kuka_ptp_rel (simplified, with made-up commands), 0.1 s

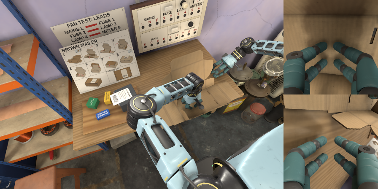R joints 75 52 -101 59 -33 65 74, 547 -269 813, 8 74 -67, -1 67 74, 12, tips 18 -14 131, 19 14 131, -19 14 131, -19 -14 131. L joints 88 13 -109 91 -92 62 165, 432 -32 799, 2 -13 -99, 6 99 -13, 9, tips 19 12 130, 19 -14 131, -19 -14 131, -19 13 131. Torso joints 651. Base. Camera 110 311 1559, 56 -13 -82, -40 -91 -12

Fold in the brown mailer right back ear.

R: PTP_REL {A1 0.19, A2 1.89, A3 -0.36, A4 4.38, A5 -0.82, A6 -2.25, A7 1.31}
R: GRIP(12.0)
L: GRIP(16.9)
